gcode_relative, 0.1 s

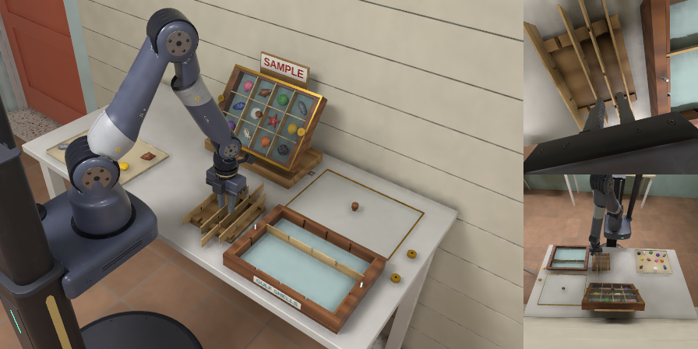R 362 -160 883, 0 0 -100, 6 -100 0, 24. Base. Camera -460 -880 1840, 64 47 -61, 61 -79 3

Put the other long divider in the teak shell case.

G91 G1 X4.5 Y0.2 Z-2.2
